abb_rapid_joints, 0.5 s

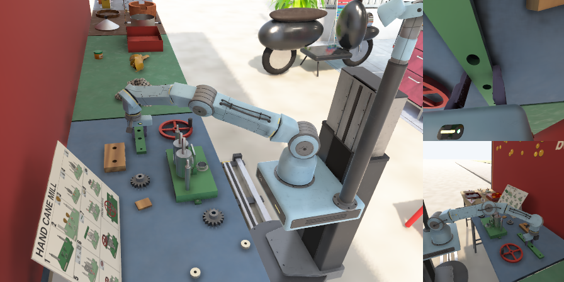R joints 21 69 -27 41 0 87 26, 682 -344 815, 0 -2 -100, 100 0 0, 40. Torso joints 436. Base. Camera 689 934 1650, -23 -79 -57, -97 24 5
MoveAbsJ [20.5,68.7,-27.0,41.2,0.0,87.2,26.1], vmax, fine, tool0;
g_MoveTo 39.7;
Set_torso [435.7];
Set_base [0.0,0.0,0.0];

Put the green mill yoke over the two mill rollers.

MoveAbsJ [20.2,67.1,-26.8,42.2,-0.8,88.0,24.4], vmax, fine, tool0;
g_MoveTo 28.0;
Set_base [0.0,0.2,0.0];
